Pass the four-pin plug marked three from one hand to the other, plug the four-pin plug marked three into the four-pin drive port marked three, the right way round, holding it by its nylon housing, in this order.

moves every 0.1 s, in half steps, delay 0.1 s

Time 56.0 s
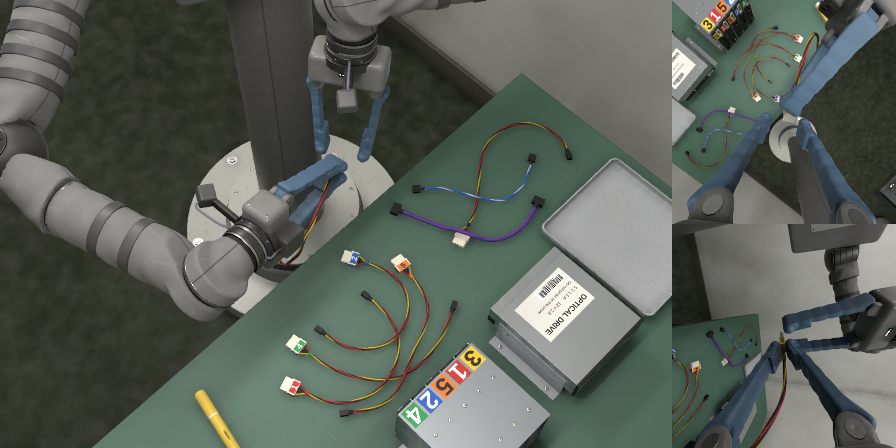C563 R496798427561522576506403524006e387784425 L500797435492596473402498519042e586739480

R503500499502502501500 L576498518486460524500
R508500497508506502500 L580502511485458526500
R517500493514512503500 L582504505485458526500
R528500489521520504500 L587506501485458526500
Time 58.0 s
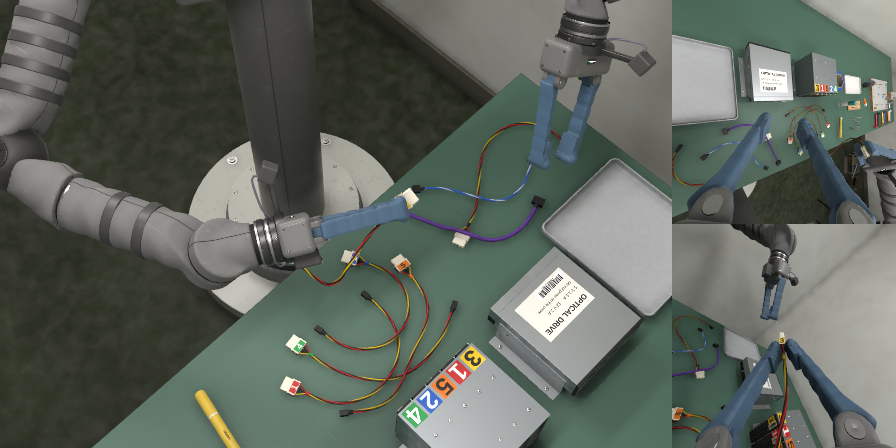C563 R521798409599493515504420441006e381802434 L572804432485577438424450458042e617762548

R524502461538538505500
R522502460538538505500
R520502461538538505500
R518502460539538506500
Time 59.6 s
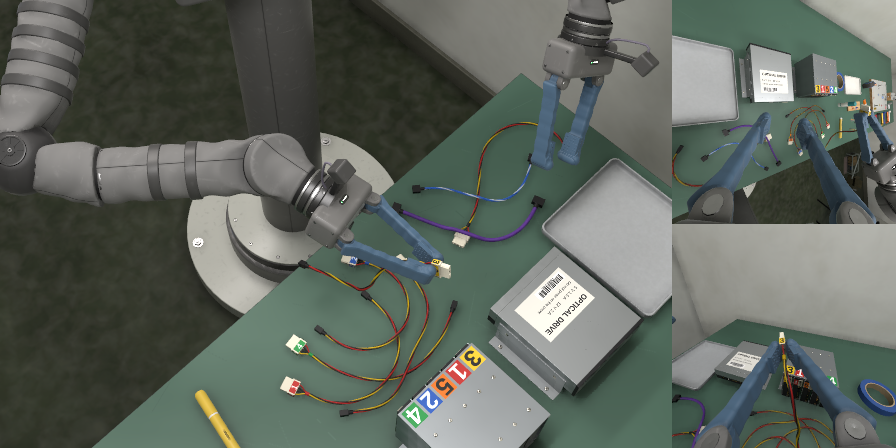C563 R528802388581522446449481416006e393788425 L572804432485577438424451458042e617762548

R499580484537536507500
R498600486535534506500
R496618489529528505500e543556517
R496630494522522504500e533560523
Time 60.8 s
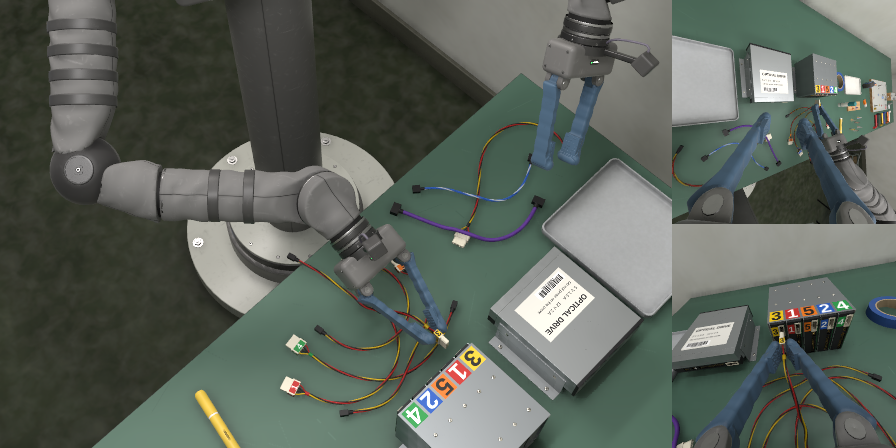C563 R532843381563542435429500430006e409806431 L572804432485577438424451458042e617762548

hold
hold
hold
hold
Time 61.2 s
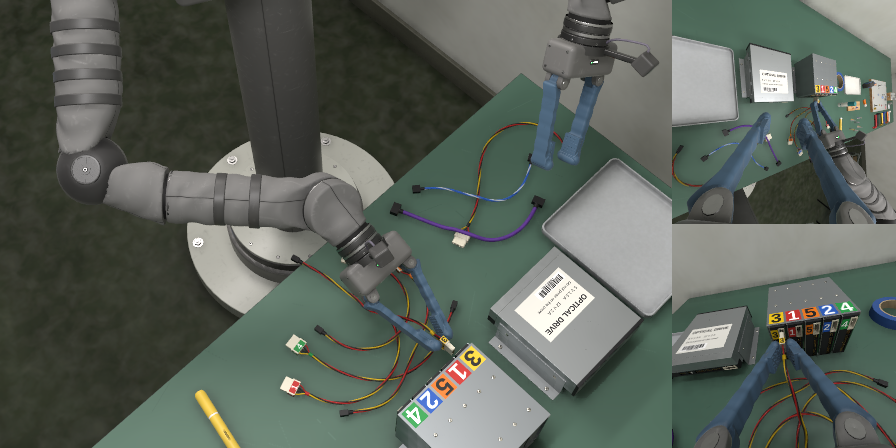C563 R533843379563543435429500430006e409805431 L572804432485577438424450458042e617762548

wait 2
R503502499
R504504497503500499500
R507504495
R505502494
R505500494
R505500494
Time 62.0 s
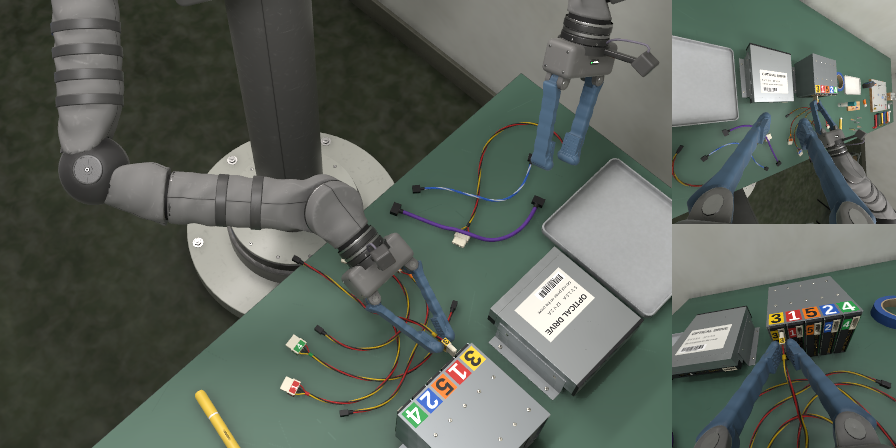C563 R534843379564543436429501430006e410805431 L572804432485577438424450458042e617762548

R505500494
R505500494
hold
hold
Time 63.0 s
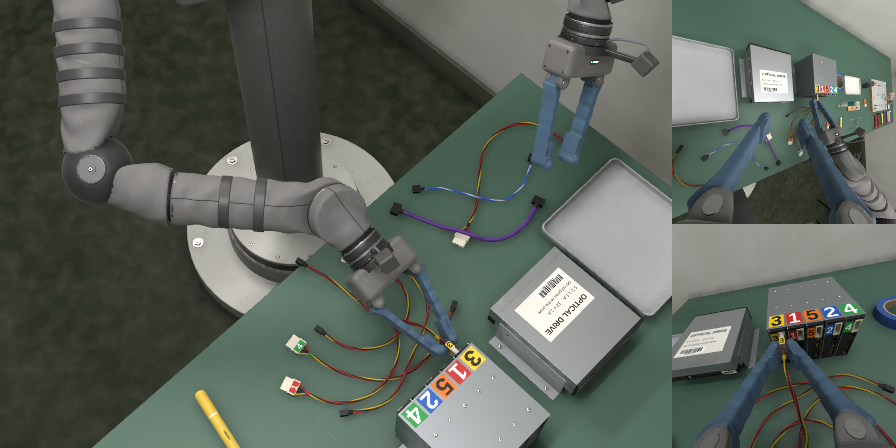C563 R535843378564543436429501430006e412805431 L572804432485577438424450458042e617762548

R512502486496500496500
R509496487500500500500
R508490488504500504500
R508496488503502504500
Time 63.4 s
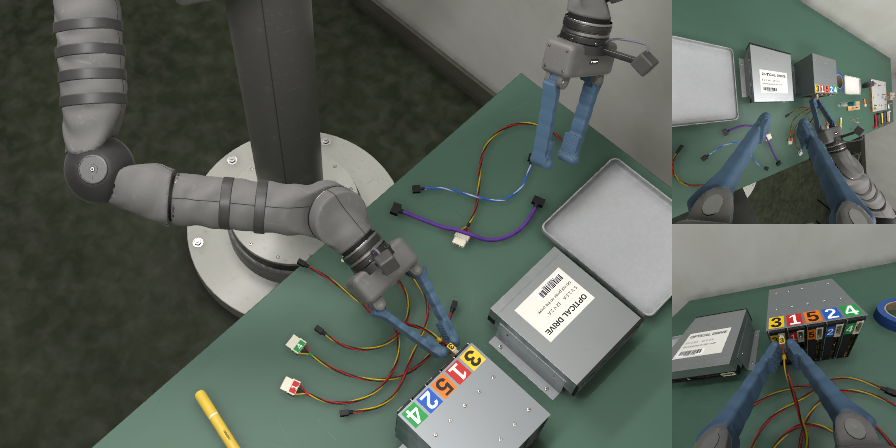C563 R536844377564542436429501429006e412805431 L572804432485577438424450458042e617762548

R508502488496502498500
R508498488499500497500
R508492488504500502500
R508496488502500501500e511484492
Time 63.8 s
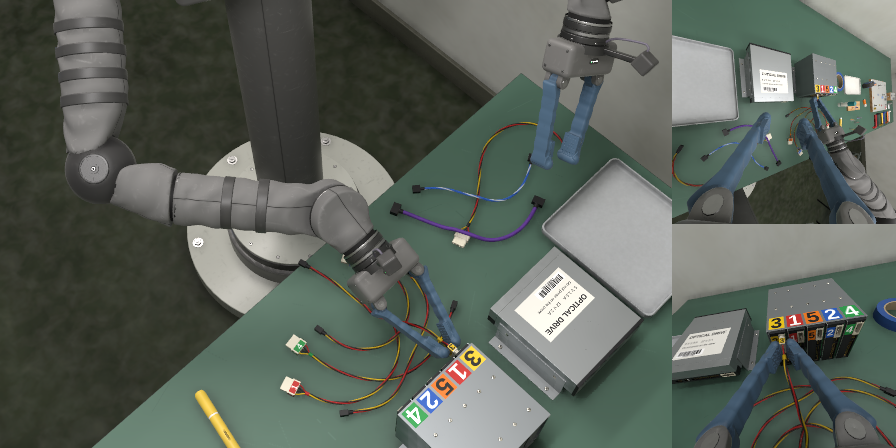C563 R536843377564543436429501430006e412805431 L572804432485577438424450458042e617762548

R509502487495500497500
R509498487496500498500
R509492487501500503500
R509498487502502501500
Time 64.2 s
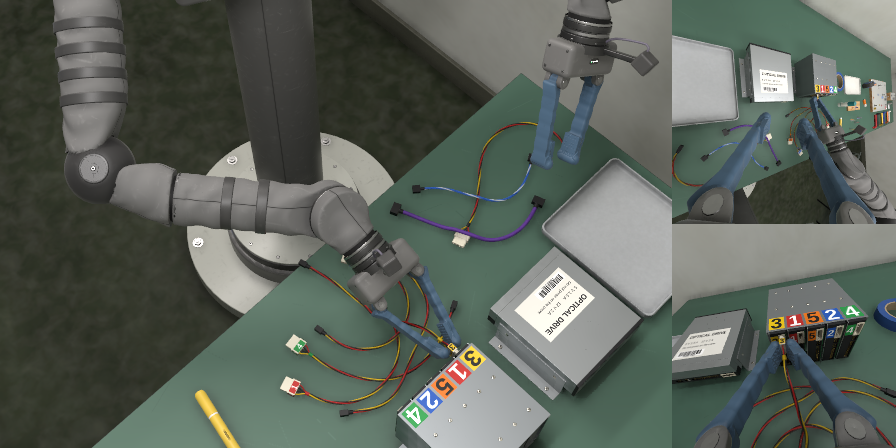C563 R536843377564543436429500429006e413804430 L572804432485577438424450458042e617762548

R509502487497502496500
R509498487497500496500
R509492487504500502500
R509496487502500501500
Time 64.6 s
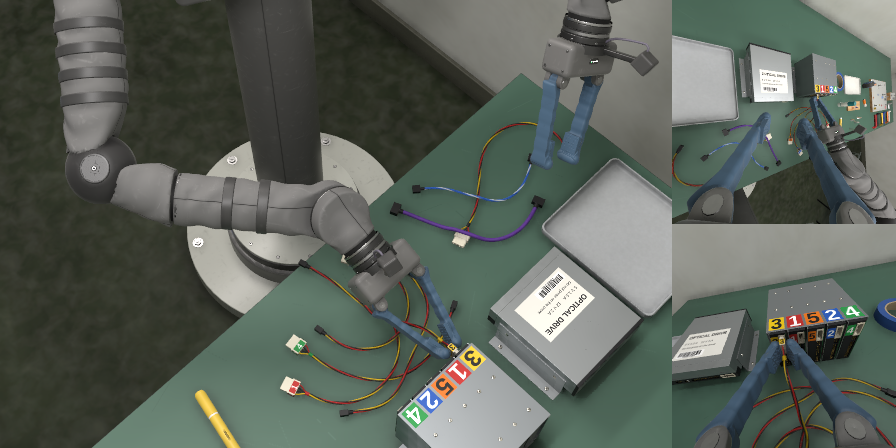C563 R536843376564543436429501430006e413804430 L572804432485577438424450458042e617762548

R509502487496500498500
R509498487496500498500
R509492487501500503500
R509496487502502501500
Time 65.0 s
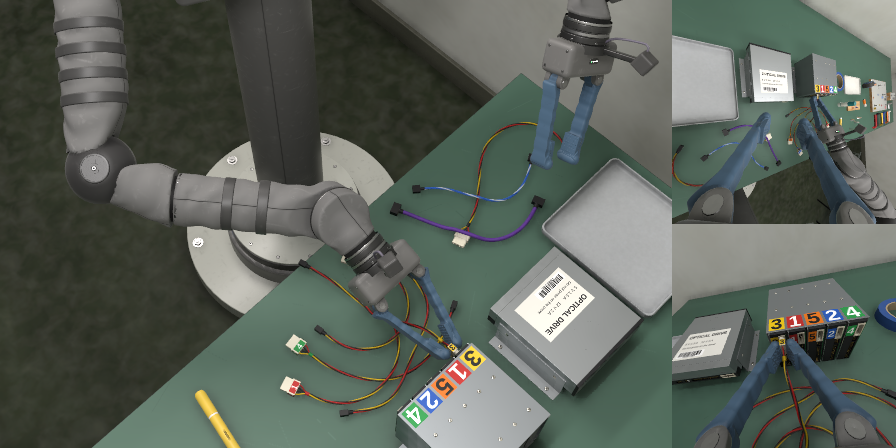C563 R536843376564543436429501429006e413804430 L572804432485577438424450458042e617762548

R511502487496502496500
R511498487497502496500
R509492487501500503500
R509494487503500504500
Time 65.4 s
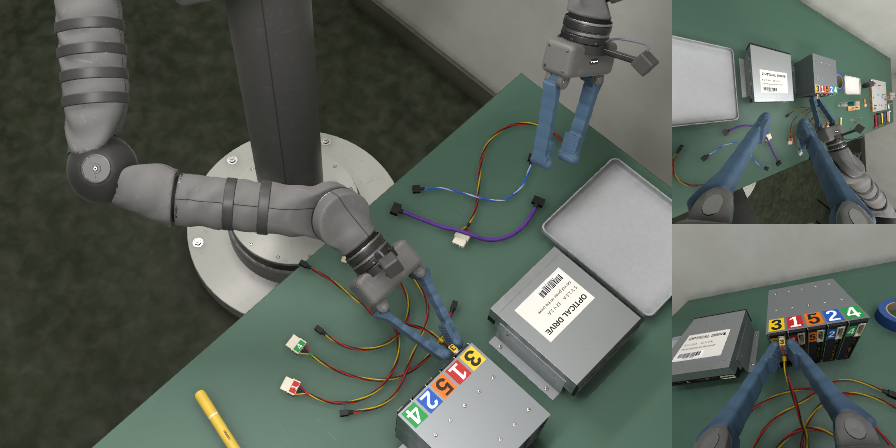C563 R537843376564542436429501430006e414804431 L572804432485577438424450458042e617762548

R509500487498500499500
hold
R509498487
R509496487500500500500e512488495
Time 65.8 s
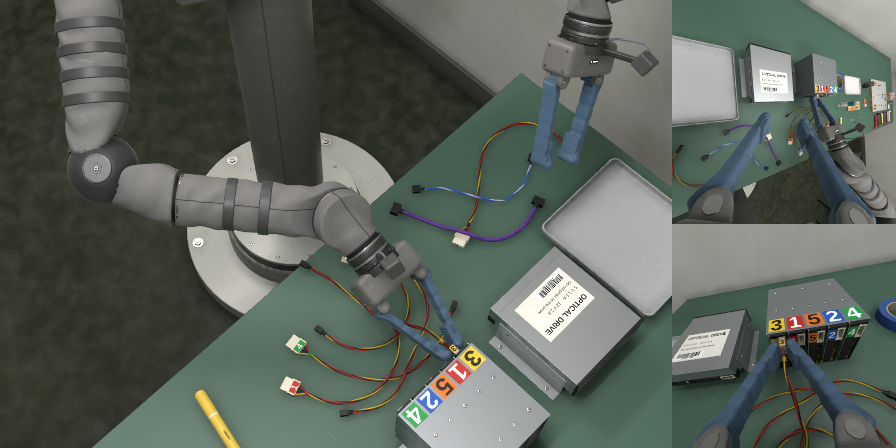C563 R537843376564543436429501430006e414805431 L572804432485577438424450458042e617762548

R508496488e511486492
R506498492
R502498496
R498500499
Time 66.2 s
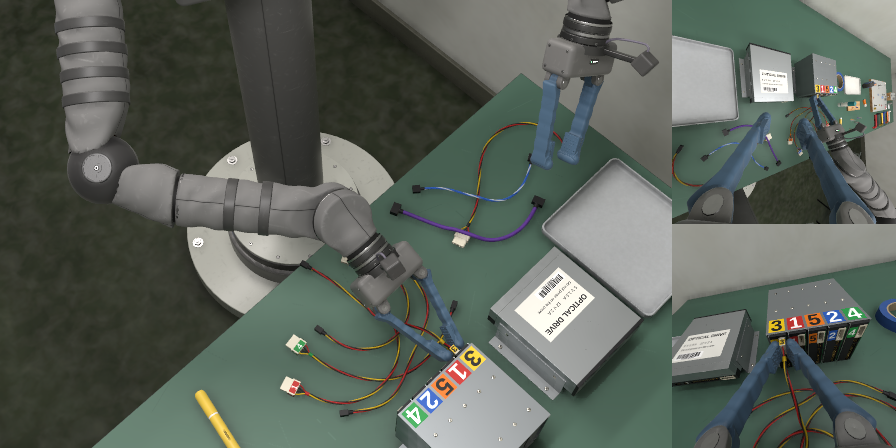C563 R537843376564544436429501430006e414803430 L572804432485577438424450458042e617762548

R496500503
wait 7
R497500501
R500498500500500500513
hold
hold
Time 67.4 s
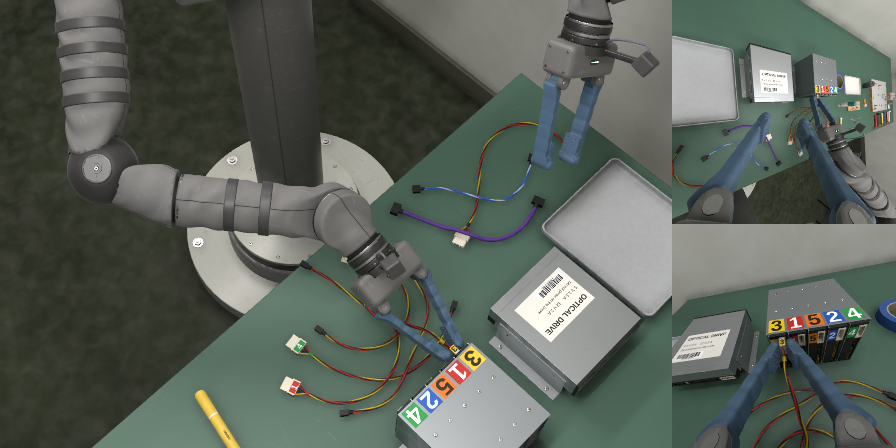C563 R537843376564543436429501430006e414804430 L572804432485577438424450458042e617762548

hold
hold
hold
R498500499
R492494507
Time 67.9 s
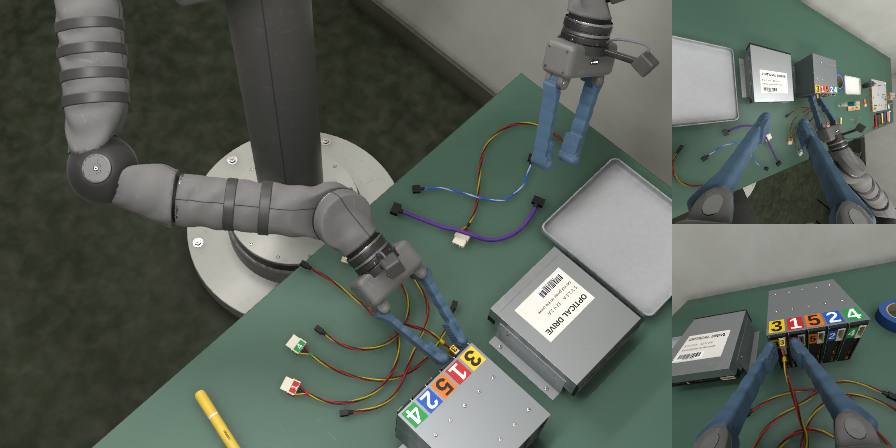C563 R537843376564543436429501430019e414804430 L572804432485577438424450458042e617762548

R483486516
R471468530
R462454539500500500520
R459438542e451480491
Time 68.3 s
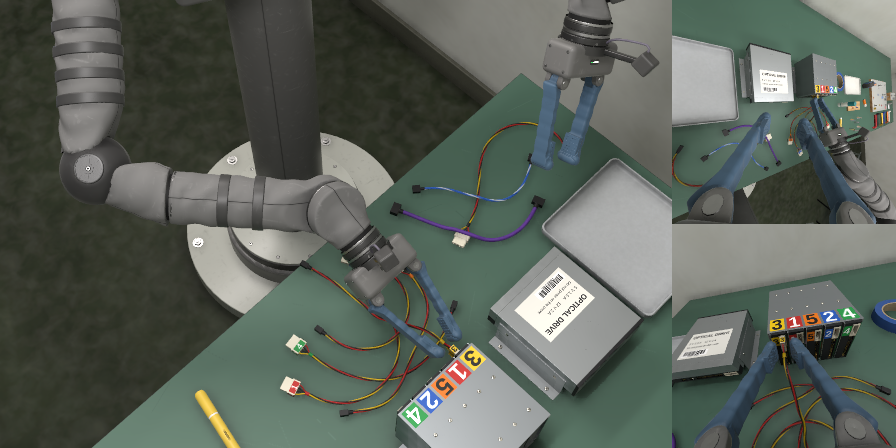C563 R533839379564543436429501430020e409803430 L572804432485577438424450458042e617762548

R460428540e454472488
R467428535e462468487
R472434529
R480446521
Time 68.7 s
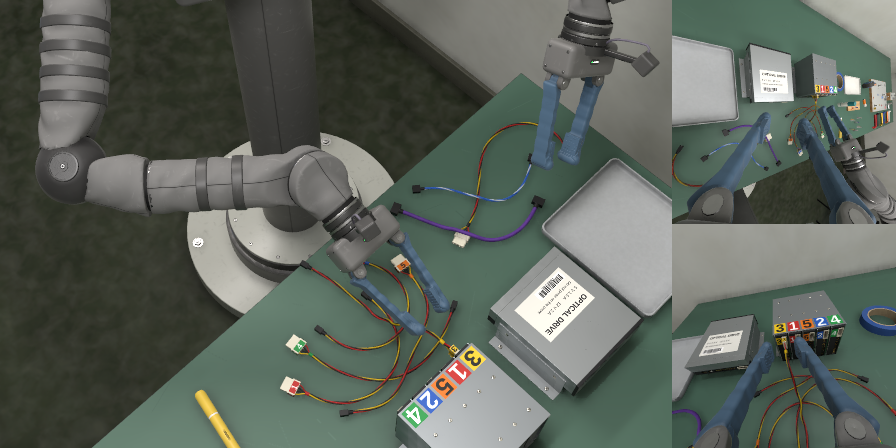C563 R528829385564543436429501430040e403799428 L572804432485577438424450458042e617762548

R486458515
R491472509
hold
R499494502
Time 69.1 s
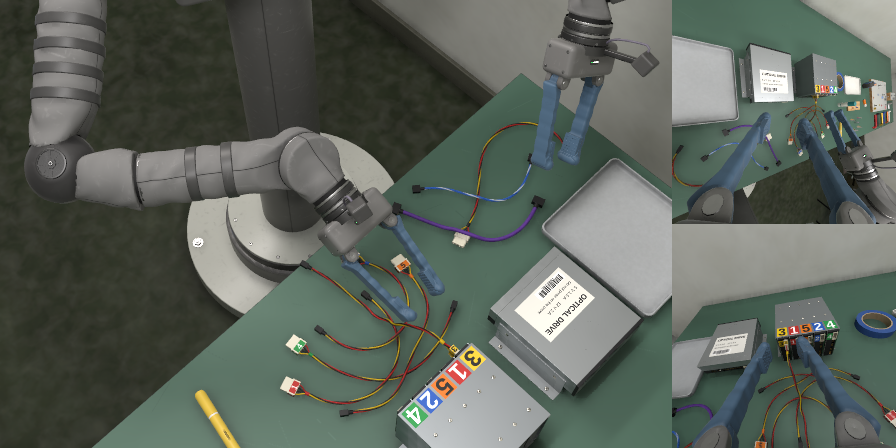C563 R526823387564543436429501430040e401797427 L572804432485577438424450458042e617762548

hold
hold
hold
hold
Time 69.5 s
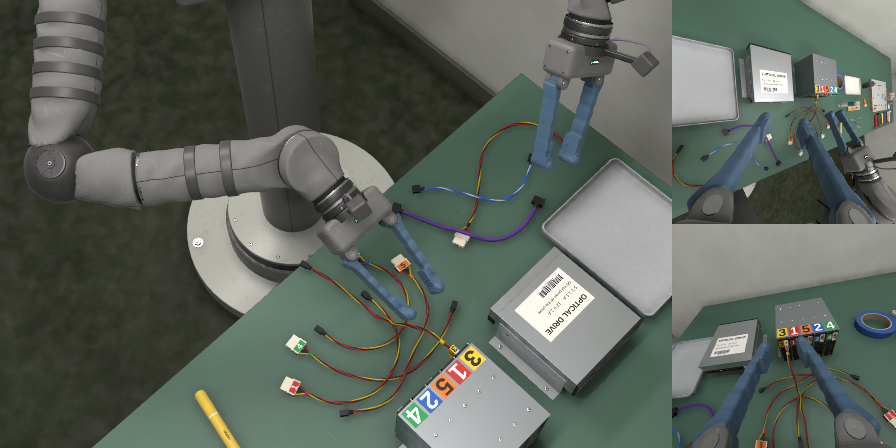C563 R526823387564543436429501430040e401797427 L572804432485577438424450458042e617762548

hold
hold
hold
hold
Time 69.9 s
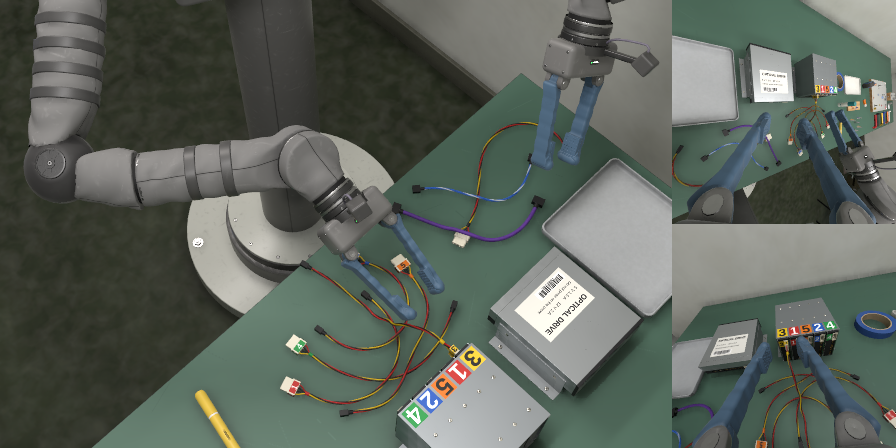C563 R526823387564543436429501430040e401797427 L572804432485577438424450458042e617762548

done
